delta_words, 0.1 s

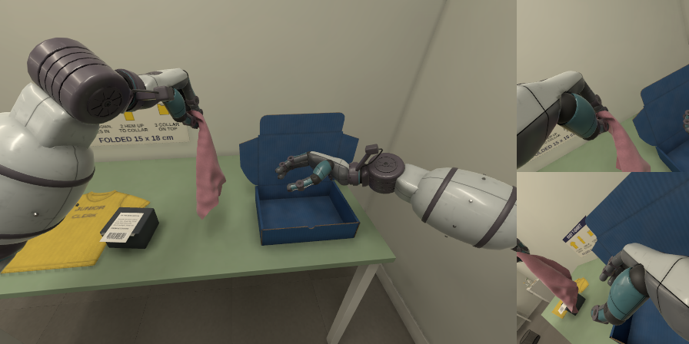R 84 382 516, -91 31 -29, -30 1 95, 56, tips 22 20 153, 30 96 155, 6 96 154. L -152 202 512, 24 85 47, -7 49 -87, 0, tips 19 -48 153, 31 -59 154, 6 -59 153. Base. Head -5 35. Camera 1382, 0 57 82, 100 0 0

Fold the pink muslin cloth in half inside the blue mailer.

Rt500500500i500501500m501500500 L right 0t506472488i497518491m501506497
